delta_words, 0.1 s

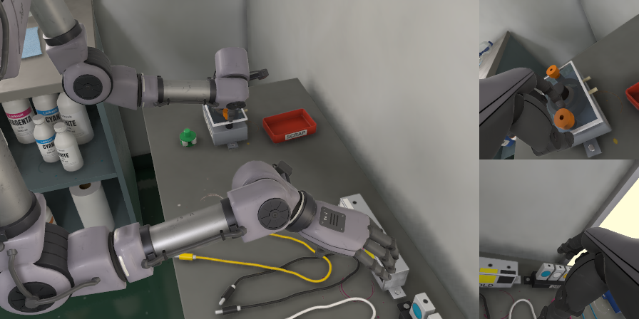R 164 654 501, 29 95 5, 93 -27 -24, 96, tips 15 -12 123, 26 105 124, 5 106 125, -16 106 122, -40 102 103. L -68 740 1041, 0 100 -1, 38 -1 -93, 22, tips 14 -21 124, 23 -72 125, 5 -43 69, -12 -42 60, -27 -39 54. Base. Camera 838, -3 66 75, 100 5 0

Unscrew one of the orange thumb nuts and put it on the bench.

R right 0 L left 1 away 2 tipaway 1 cw 27 open 1t500500500i500500500m500500504r500501505l500501503
